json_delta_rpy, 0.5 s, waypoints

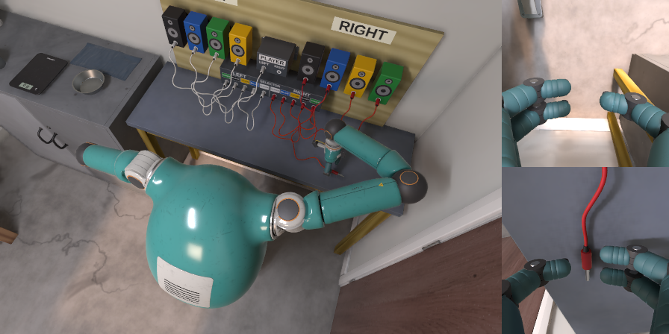R 399 -329 893, -3 -19 -98, 99 -15 0, 26, tips 0 -22 130, 12 21 131, -12 21 130. L 195 345 537, -1 0 -100, 1 100 0, 26, tips 0 22 130, 12 -21 131, -12 -21 131. Base. Camera -243 -223 1978, 43 16 -89, 36 -93 1

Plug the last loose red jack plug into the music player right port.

{"right": {"position": {"x": 0.1, "y": -9.9, "z": -32.8}, "rotation": {"roll": 0.5, "pitch": -0.1, "yaw": 0.0}, "thumb": {"thumb_x": 0.0, "thumb_y": 0.3, "thumb_z": 0.0}, "index": {"index_x": 0.0, "index_y": 0.7, "index_z": -0.3}, "middle": {"middle_x": 0.0, "middle_y": 0.6, "middle_z": -0.1}}, "left": {"position": {"x": -0.1, "y": -0.1, "z": 0.0}, "thumb": {"thumb_x": 0.0, "thumb_y": -0.1, "thumb_z": 0.0}, "index": {"index_x": 0.0, "index_y": -0.1, "index_z": 0.1}, "middle": {"middle_x": 0.0, "middle_y": -1.1, "middle_z": -0.4}}}
